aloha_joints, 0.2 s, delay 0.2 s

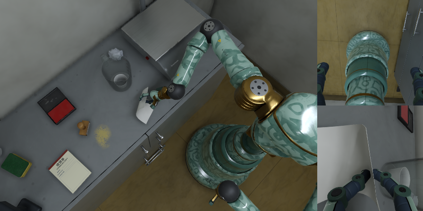R joints 97 115 -119 131 16 -58 113, 271 -464 80, 55 -54 -63, 14 -69 71, 0, tips 0 -4 98, 0 6 99. L joints 70 22 -86 114 -113 94 0, 303 -5 26, 0 0 -100, 0 -100 0, 83, tips 0 50 96, 0 -49 97. Torso joints 394. Camera 447 -188 1015, -21 -22 -95, -72 69 0
[1.220, 0.393, -1.509, 1.989, -1.966, 1.633, 0.000, 1.00, 0.000, 0.050, 0.096, 0.000, -0.049, 0.097, 1.684, 2.003, -2.082, 2.286, 0.273, -1.018, 1.974, 0.00, 0.000, -0.004, 0.098, 0.000, 0.006, 0.099, 0.394]

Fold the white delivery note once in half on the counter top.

[1.217, 0.393, -1.511, 1.985, -1.969, 1.630, -0.002, 1.00, 0.000, 0.050, 0.096, 0.000, -0.049, 0.097, 1.613, 1.854, -2.303, 2.268, -0.265, -1.235, 2.330, 0.00, 0.000, 0.004, 0.094, 0.000, -0.007, 0.093, 0.395]
